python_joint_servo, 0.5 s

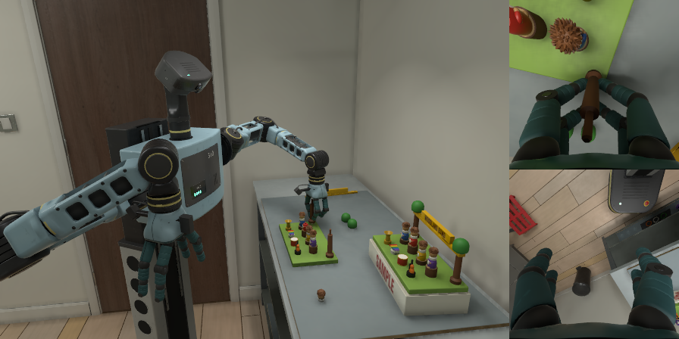R joints 118 101 -87 134 -71 115 127, 279 -370 270, 0 0 -100, 0 100 0, 112, tips 19 -66 131, 19 66 131, -19 66 131, -19 -66 131. L joints 55 93 -71 121 83 -75 -16, 356 388 61, 0 0 -100, -70 72 0, 10, tips 19 11 130, 19 -15 131, -19 -6 128, -19 5 128. Torso joints 675. Base. Camera 675 -825 652, -41 86 -30, 91 41 -5
right.servo_j([2.061, 1.771, -1.518, 2.342, -1.247, 2.015, 2.214])
right.gripper.move(0.112)
right.move_thumb(0.019, -0.066, 0.131)
right.move_index(0.019, 0.066, 0.131)
right.move_middle(-0.019, 0.066, 0.131)
right.move_ring(-0.019, -0.066, 0.131)
left.servo_j([0.952, 1.616, -1.238, 2.119, 1.442, -1.314, -0.276])
left.gripper.move(0.010)
left.move_thumb(0.019, 0.011, 0.130)
left.move_index(0.019, -0.015, 0.131)
left.move_middle(-0.019, -0.006, 0.128)
left.move_ring(-0.019, 0.005, 0.128)
torso.move(0.675)
base.move(0.000, 0.000, 0.000)

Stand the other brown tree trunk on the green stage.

right.servo_j([2.061, 1.770, -1.518, 2.342, -1.247, 2.015, 2.214])
left.servo_j([0.939, 1.632, -1.237, 2.125, 1.444, -1.301, -0.012])
left.gripper.move(0.000)
left.move_thumb(0.019, -0.002, 0.125)
left.move_index(0.019, 0.008, 0.121)
left.move_middle(-0.019, 0.008, 0.120)
left.move_ring(-0.019, -0.009, 0.121)
